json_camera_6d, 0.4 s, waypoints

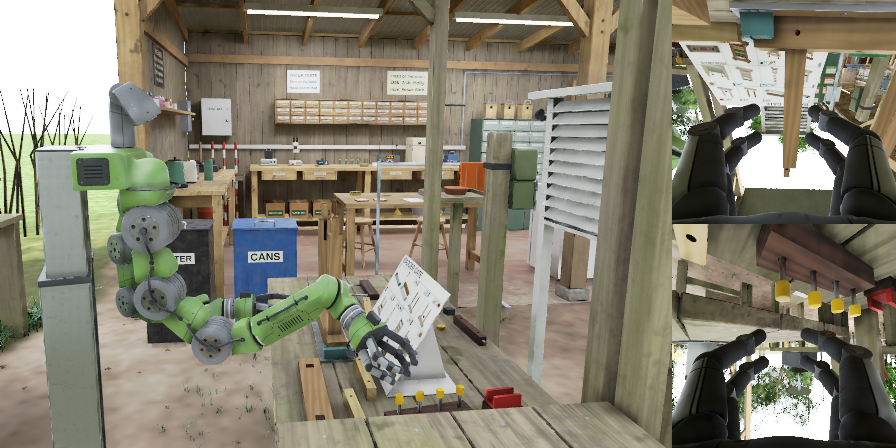R 143 318 1169, 63 60 -50, 68 -12 72, 37, tips 18 -27 146, 18 27 146, -18 26 146, -18 -27 147. L -144 244 1570, 99 -1 13, -13 -18 97, 52, tips 19 34 146, 18 -34 146, -18 -34 146, -18 34 146. Base. Camera 1364, 1 -98 -18
{"right": {"position": [0.143, 0.318, 1.169], "rotation": [-0.372, 0.793, 0.483, 0.684, -0.117, 0.720], "gripper": 0.037, "thumb": [0.018, -0.027, 0.146], "index": [0.018, 0.027, 0.146], "middle": [-0.018, 0.026, 0.146], "ring": [-0.018, -0.027, 0.147]}, "left": {"position": [-0.144, 0.244, 1.570], "rotation": [-0.014, 0.983, 0.181, -0.129, -0.181, 0.975], "gripper": 0.052, "thumb": [0.019, 0.034, 0.146], "index": [0.018, -0.034, 0.146], "middle": [-0.018, -0.034, 0.146], "ring": [-0.018, 0.034, 0.146]}, "base": [0.000, 0.000, 0.000]}

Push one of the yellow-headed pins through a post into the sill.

{"right": {"position": [0.143, 0.369, 1.178], "rotation": [-0.362, 0.795, 0.487, 0.688, -0.124, 0.715], "gripper": 0.038, "thumb": [0.018, -0.027, 0.146], "index": [0.018, 0.027, 0.147], "middle": [-0.018, 0.027, 0.147], "ring": [-0.018, -0.027, 0.146]}, "left": {"position": [-0.144, 0.244, 1.570], "rotation": [-0.013, 0.983, 0.181, -0.129, -0.181, 0.975], "gripper": 0.053, "thumb": [0.019, 0.034, 0.146], "index": [0.018, -0.035, 0.146], "middle": [-0.018, -0.035, 0.146], "ring": [-0.018, 0.034, 0.146]}, "base": [0.000, 0.000, 0.000]}
